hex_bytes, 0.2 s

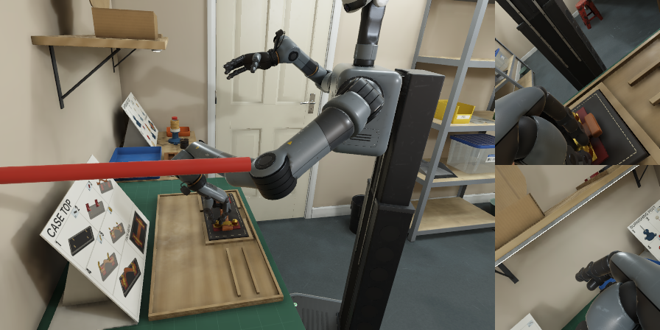R -24 110 1180, -50 40 -77, -82 5 57, 96, tips 17 -13 122, 29 106 123, 6 107 125, -18 107 121. L -77 567 879, 1 100 -1, -97 0 -23, 7, tips 18 -36 124, 25 -59 125, 6 -60 124, -13 -40 62. Base. Camera 1440, 2 38 92, 100 -5 0

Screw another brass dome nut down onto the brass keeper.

8008008008008008000008008008008008008008008008008008008007FE80180480480480DFFF8008008008008008008008008007FF7F37F5800800800
